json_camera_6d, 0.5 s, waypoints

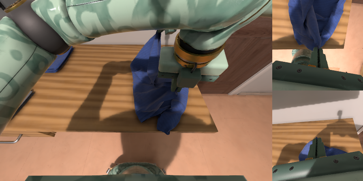R 116 -292 470, -15 -22 96, 98 -16 11, 2. L 116 -10 284, 13 45 88, 98 11 -19, 3. Base. Head 0 54. Camera 1210, 0 -58 -81
{"right": {"position": [0.116, -0.292, 0.470], "rotation": [-0.129, -0.962, -0.242, 0.980, -0.160, 0.115], "gripper": 0.002}, "left": {"position": [0.116, -0.010, 0.284], "rotation": [0.183, -0.885, 0.428, 0.975, 0.107, -0.194], "gripper": 0.003}, "base": [0.000, 0.000, 0.000], "head": [-0.001, 0.948]}

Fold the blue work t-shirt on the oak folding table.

{"right": {"position": [0.116, -0.292, 0.470], "rotation": [-0.128, -0.962, -0.242, 0.981, -0.159, 0.115], "gripper": 0.000}, "left": {"position": [0.115, -0.010, 0.283], "rotation": [0.183, -0.885, 0.428, 0.975, 0.108, -0.194], "gripper": 0.002}, "base": [0.000, -0.143, 0.003], "head": [-0.001, 0.931]}
